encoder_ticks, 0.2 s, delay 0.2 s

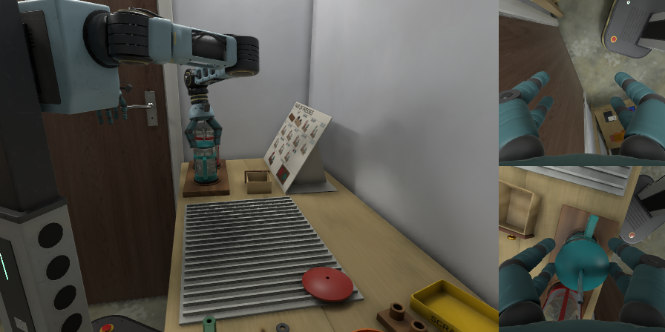R joints 82 38 -98 99 -95 93 104, 426 -172 931, -17 -20 -97, -75 66 0, 64, tips 19 -40 131, 19 40 131, -19 43 131, -19 -43 131. L joints 83 62 -88 126 -95 89 -100, 383 203 999, 0 0 -100, -97 -26 0, 80, tips 19 48 131, 19 -48 131, -19 -48 131, -19 48 131. Torso joints 760. Base. Camera -480 -764 1201, 86 40 -32, 42 -91 -1
2981,2476,931,3180,964,3104,3232,64,19,-40,131,19,40,131,-19,43,131,-19,-43,131,2992,2752,1047,3486,963,3058,906,80,19,48,131,19,-48,131,-19,-48,131,-19,48,131,760,0,0,2048

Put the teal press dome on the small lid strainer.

2981,2476,931,3180,964,3104,3232,92,19,-54,131,19,54,131,-19,20,131,-19,-19,131,2992,2752,1047,3486,963,3058,906,80,19,48,131,19,-48,131,-19,-48,131,-19,48,131,760,0,0,2048
